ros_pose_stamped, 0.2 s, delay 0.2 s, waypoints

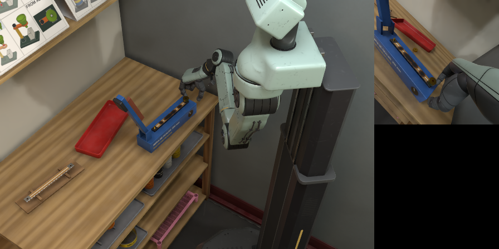R 197 -541 94, 0 0 -100, 89 -47 0, 26, tips 20 25 149, 19 87 150, 8 53 89, -13 48 80. Base. Camera 405 981 1531, -8 -68 -73, -99 12 0
pose: {position: {x: 0.1971, y: -0.5408, z: 0.0937}, orientation: {x: -0.856, y: -0.517, z: -0.001, w: 0.002}}
gripper: {position: 0.0262}
thumb: {thumb_x: 0.0199, thumb_y: 0.0245, thumb_z: 0.1485}
index: {index_x: 0.0194, index_y: 0.0868, index_z: 0.1495}
middle: {middle_x: 0.0083, middle_y: 0.0529, middle_z: 0.0893}
ring: {ring_x: -0.0134, ring_y: 0.0482, ring_z: 0.0796}
base: {forward: 0.0000, left: 0.0000, turn_left: 0.000}

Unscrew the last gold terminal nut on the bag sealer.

pose: {position: {x: 0.2079, y: -0.5349, z: 0.0941}, orientation: {x: -0.855, y: -0.518, z: 0.002, w: 0.000}}
gripper: {position: 0.0271}
thumb: {thumb_x: 0.0199, thumb_y: 0.0244, thumb_z: 0.1485}
index: {index_x: 0.0184, index_y: 0.0900, index_z: 0.1495}
middle: {middle_x: 0.0075, middle_y: 0.0521, middle_z: 0.0884}
ring: {ring_x: -0.0134, ring_y: 0.0484, ring_z: 0.0793}
base: {forward: -0.0001, left: 0.0000, turn_left: -0.001}
